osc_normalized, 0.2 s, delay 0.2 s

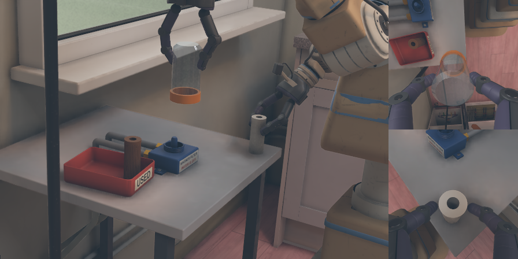R 342 -98 68, 42 55 -72, 79 -61 0, 45, tips 0 -32 146, 0 30 146. L 339 256 298, 0 0 -100, -100 0 0, 46, tips 0 31 145, 0 -31 146. Base. Camera -257 1225 585, 48 -81 -35, -85 -53 6

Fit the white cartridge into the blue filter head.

[-0.006, -0.001, -0.003, 0.000, 0.000, 0.000, 0.30, 0.000, 0.034, 0.000, 0.000, -0.036, 0.000, -0.002, -0.003, 0.001, 0.000, 0.000, 0.000, 0.51, 0.000, 0.000, 0.000, 0.000, 0.000, 0.000, 0.000, 0.000, 0.000]
